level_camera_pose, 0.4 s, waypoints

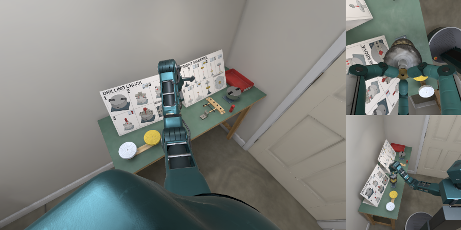R 3 556 535, 0 100 0, -31 0 -95, 19, tips 0 -19 135, 15 9 136, -15 9 135. Base. Head 46 52. Camera 825, 0 79 61, 100 0 0
R501639384500600500469500405019t500500500i500500500m500500500 B500500500 E500500

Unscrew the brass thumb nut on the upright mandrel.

R501639384500600500408500460028t500496500i504503500m497502500
